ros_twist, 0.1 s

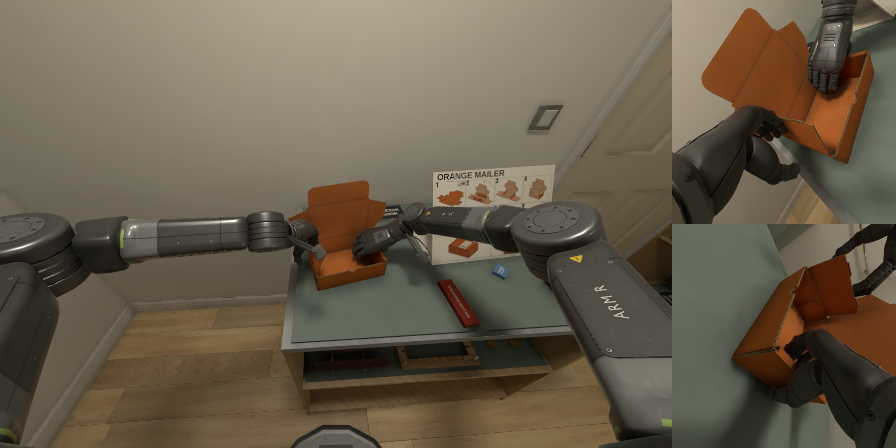R 607 -110 828, 36 10 -93, -23 97 2, 45, tips 14 16 124, 20 77 125, 4 75 125, -12 72 121, -28 74 109. L 526 83 933, 16 5 -99, -90 41 -12, 52, tips 15 -13 124, 20 -79 125, 4 -81 125, -12 -81 122, -27 -83 109. Base. Head 0 38. Camera 95 0 1397, 76 0 -64, 0 -100 0

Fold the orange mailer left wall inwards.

right_twist: {linear: {x: 0.000, y: 0.000, z: 0.000}, angular: {x: 0.00, y: 0.00, z: 0.00}}
right_gripper: {position: 0.031}
right_thumb: {thumb_x: 0.000, thumb_y: 0.000, thumb_z: 0.000}
right_index: {index_x: 0.000, index_y: 0.000, index_z: 0.000}
right_middle: {middle_x: 0.000, middle_y: 0.000, middle_z: 0.000}
right_ring: {ring_x: 0.000, ring_y: 0.000, ring_z: 0.000}
right_little: {little_x: 0.000, little_y: 0.000, little_z: 0.000}
left_twist: {linear: {x: 0.036, y: -0.059, z: -0.057}, angular: {x: 0.14, y: -0.17, z: -0.26}}
left_gripper: {position: 0.052}
left_thumb: {thumb_x: 0.000, thumb_y: 0.000, thumb_z: 0.000}
left_index: {index_x: 0.000, index_y: 0.000, index_z: 0.000}
left_middle: {middle_x: 0.000, middle_y: 0.000, middle_z: 0.000}
left_ring: {ring_x: 0.000, ring_y: 0.000, ring_z: 0.000}
left_little: {little_x: 0.000, little_y: 0.000, little_z: 0.000}
cmd_vel: {linear: {x: 0.000, y: 0.000}, angular: {z: 0.00}}
head: {pan: 0.00, tilt: 0.00}
